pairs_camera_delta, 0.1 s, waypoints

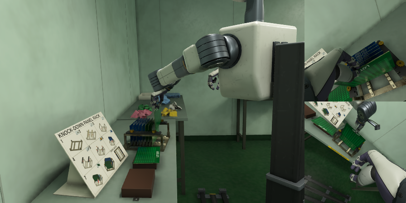R 407 -89 1425, 5 99 16, -100 3 9, 11, tips 15 34 124, 23 60 125, 6 60 125, -10 40 66, -22 39 59. L 32 35 1428, -2 98 21, 98 6 -17, 0, tips 15 -40 124, 24 -51 125, 7 -52 125, -10 -43 56, -22 -42 51. Base. Camera 1336, -5 -99 -16

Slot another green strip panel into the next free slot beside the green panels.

R: position x=+1 y=+0 z=+0 rotation rx=-0.1 ry=+0.2 rz=-0.1 grip=+1 thumb thumb_x=+0 thumb_y=+0 thumb_z=+0 index index_x=+0 index_y=+0 index_z=+0 middle middle_x=+0 middle_y=+1 middle_z=+0 ring ring_x=+0 ring_y=+0 ring_z=+0 little little_x=+0 little_y=+0 little_z=+0 | L: position x=+2 y=+4 z=+0 rotation rx=+0.4 ry=+0.6 rz=+0.1 thumb thumb_x=+4 thumb_y=-21 thumb_z=-9 index index_x=-3 index_y=+10 index_z=-4 middle middle_x=-1 middle_y=+8 middle_z=-5 ring ring_x=+0 ring_y=+0 ring_z=+0 little little_x=+1 little_y=+1 little_z=+1
